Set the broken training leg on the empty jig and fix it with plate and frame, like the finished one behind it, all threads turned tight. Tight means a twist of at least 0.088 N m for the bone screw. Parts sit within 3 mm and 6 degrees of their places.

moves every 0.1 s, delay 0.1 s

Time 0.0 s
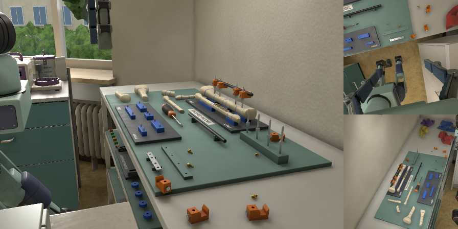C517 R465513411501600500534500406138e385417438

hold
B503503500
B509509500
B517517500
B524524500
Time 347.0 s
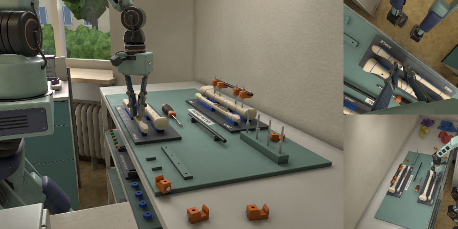C517 R474569483500600501406500534015e418431480

R500501499500496500500
R500500499500475500500
R500500500500453500500
R501500500500443500500
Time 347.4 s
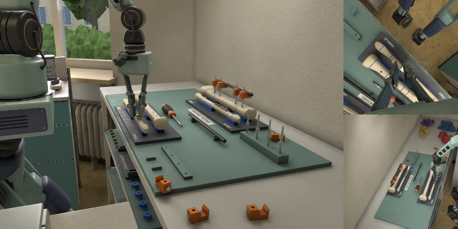C517 R474569483500600501400500509015e419430479

R500500500500442500500
R500500501500441500500
R500500500500444500492
R500500500500466500500
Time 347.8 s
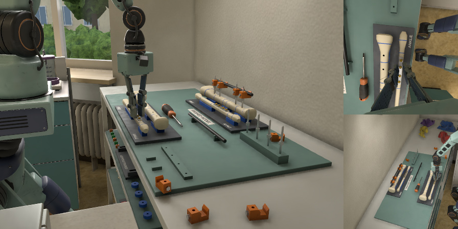C517 R474569483500600501429501429015e424427471

R500500500500488500500e500500500
hold
R500500500500505500500
R500500500500526500500
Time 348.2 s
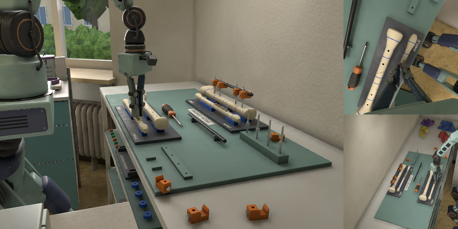C517 R474569483500600501445501417008e425427469

R500500500500547500500
R500500500500556500500
R500501500500560500500
R500501500500559500500
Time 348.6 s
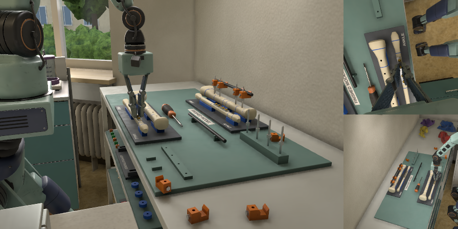C517 R474569483500600501404501471008e422428474

R500500500500555500508e487509520
R500500500500534500500
R500500500500512500500
hold
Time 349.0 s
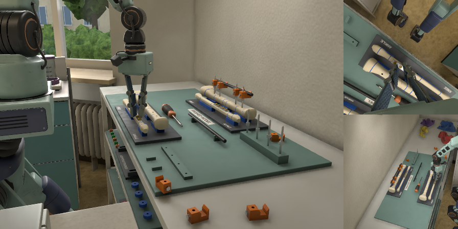C517 R474569483500600501406500534016e418431481

R500501499500495500500
R500500500500475500500
R500500500500453500500
R500500500500443500500
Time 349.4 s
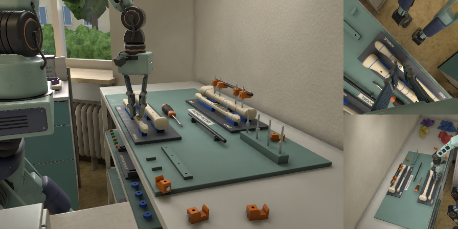C517 R474569483500600501401500510016e419431479

R500500500500440500500
R500500500500441499500
R500500500500445499492
R500500500500465500500
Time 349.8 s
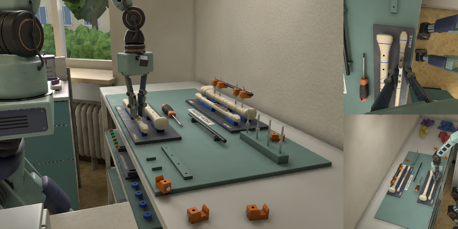C517 R474569483501600501429501430016e424427471

hold
hold
R500500500500505500500
R500500500500525500500
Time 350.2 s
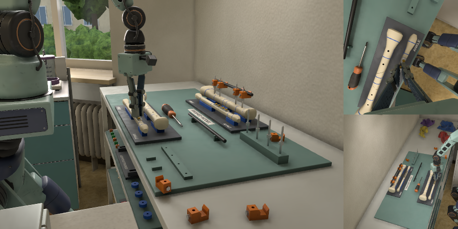C517 R474569483501600501444501417008e426427469

R500500500500547500500e491505516
R500501500500557500500
R500501500500560500500
R500500500500560500500
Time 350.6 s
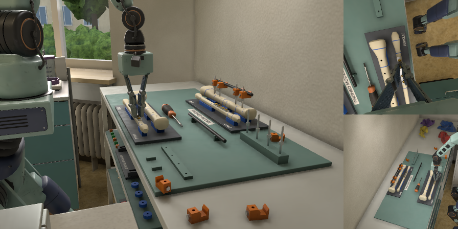C517 R474569483501600501404501471008e422428474

R500500500500554500508
R500500500500535500500
hold
hold
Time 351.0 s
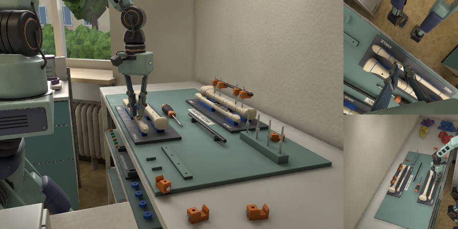C517 R474569483500600501406500535016e418431480

R500501500500496500500
R500500500500475500500
R500500500500452500500
R500500500500442500500
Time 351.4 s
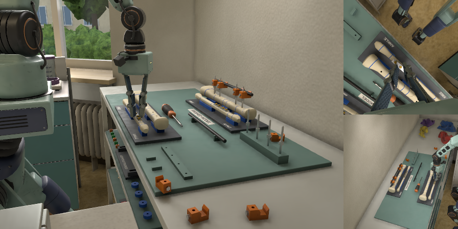C517 R474569483500600501400500509016e419430479

R500500500500442500500e509494485
R500500500500441500500
R500500500500445500484
R500500500500466500500
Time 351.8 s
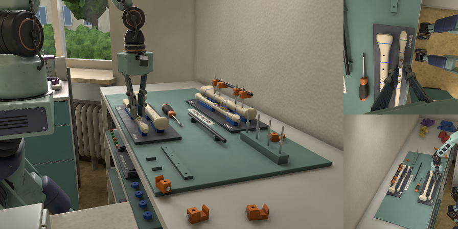C517 R474569483501600501429501429016e424428472

R500500500500488500500
hold
hold
hold
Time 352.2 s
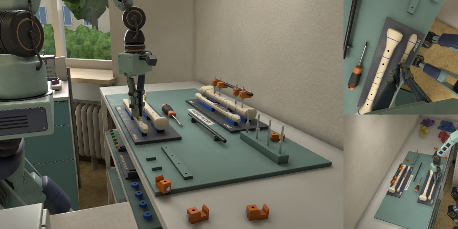C517 R474569483501600501445501416007e425427469

hold
hold
R500500500500521500500
R500500500500542500500
R500501500500549500500
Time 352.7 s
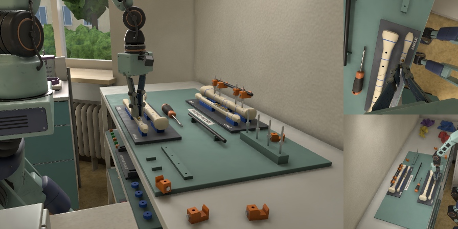C517 R474569483500600501429501430007e425427470

R500501500500547500500
R500500500500535500500
R500500500500523500500
R500500500500499500500
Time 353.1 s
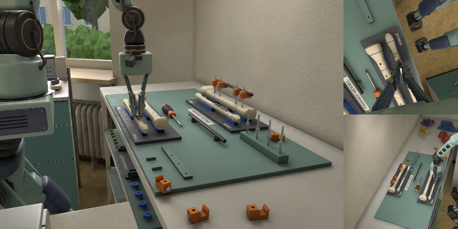C517 R474569483500600501402501483007e422429475

hold
hold
hold
hold
R500500500500508500500
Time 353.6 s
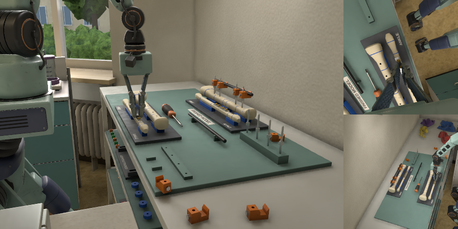C517 R474569483501600501402501478007e422429475

R500500500500516500500
R500500500500519500500
R500500500500494500500
hold
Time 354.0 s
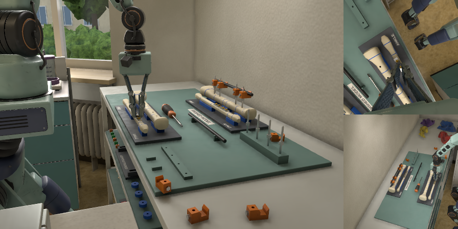C517 R474569483500600501400501496007e421429476

hold
hold
hold
R500500500500500500510
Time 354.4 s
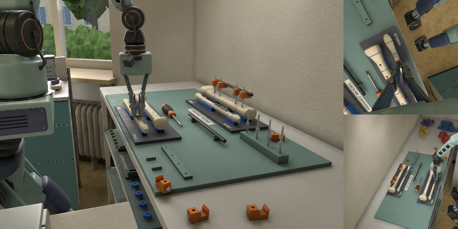C517 R474569483500600501401501484007e422429475

R500500500500500500508
hold
hold
hold
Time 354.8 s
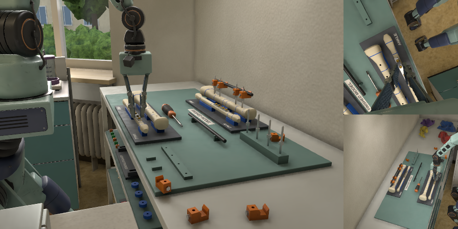C517 R474569483500600501401501485016e422429475

hold
R500492500
R500482500
R500473500
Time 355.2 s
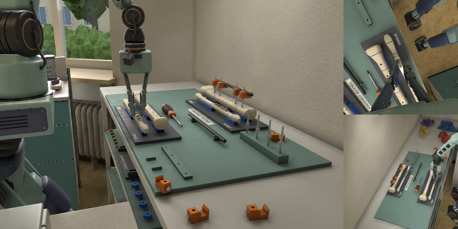C517 R474567483500600501401501484016e421428474

R500470500
R500476500
R500484500
R500493500
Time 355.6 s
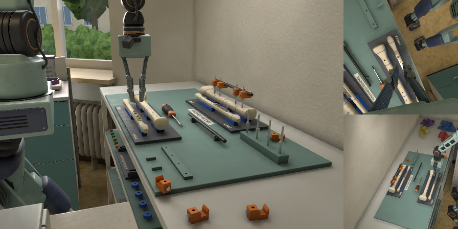C517 R474555483501600501401501484016e415423465

R500498500
hold
hold
hold
B498503500
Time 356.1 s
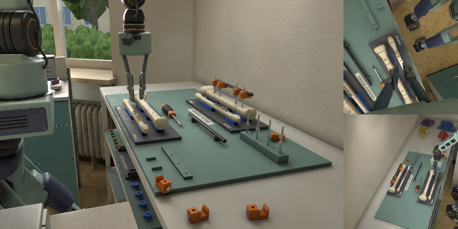C517 R474554483500600501401501484016e414423463

B495508500
B492513500
B490519500
B487524500
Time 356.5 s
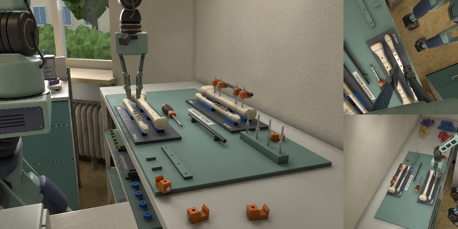C517 R470554486500600501401501484016e411423465

B484527501
B482530501
B481533500
B479536500
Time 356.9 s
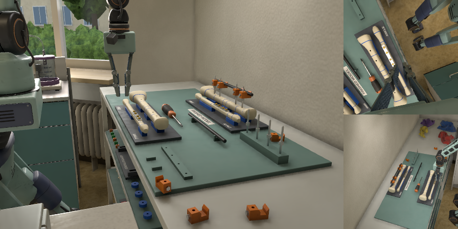C517 R459554495500600501401501484016e401423474

B479536500
B479535500
B480535500
B481533501
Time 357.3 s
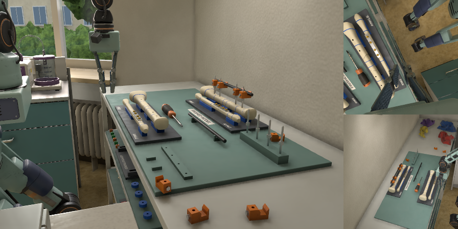C517 R445554507500600501401501484016e387423485

B482531501
B484527500
B487523500
B489519500
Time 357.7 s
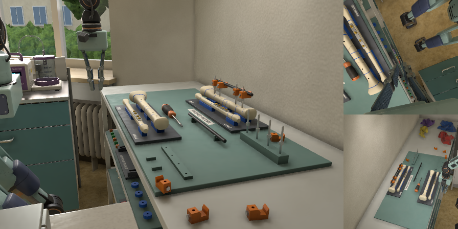C517 R433554517501600501401501484016e375423495

B492513500
B495508500
hold
hold
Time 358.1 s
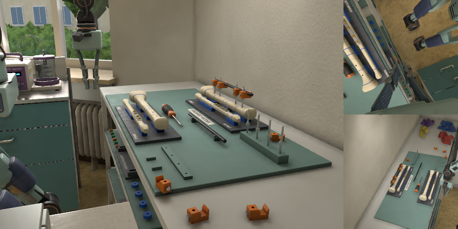C517 R429554521501600501401501484016e369423500

hold
hold
hold
R507492501498495499527
